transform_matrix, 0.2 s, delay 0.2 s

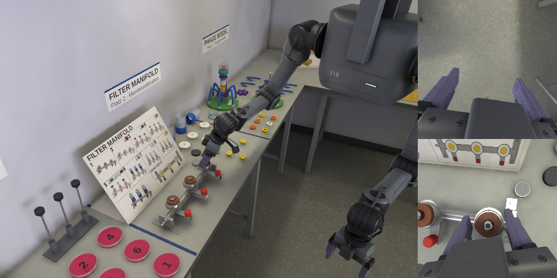R 464 -364 103, 28 -34 -90, -77 -63 0, 57. L 438 275 61, 0 0 -100, 0 -100 0, 94. Base. Camera 1116 437 904, -54 -63 -56, -76 65 0
right matrix: 0.569 -0.775 0.276 0.464 -0.697 -0.632 -0.339 -0.364 0.437 0.000 -0.900 0.103; gripper: 0.057
left matrix: 1.000 0.000 0.000 0.438 0.000 -1.000 0.000 0.275 0.000 0.000 -1.000 0.061; gripper: 0.094
base: 0.000 0.000 0.000

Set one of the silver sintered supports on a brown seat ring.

right matrix: 0.524 -0.812 0.259 0.447 -0.743 -0.584 -0.327 -0.375 0.417 -0.021 -0.909 0.133; gripper: 0.053
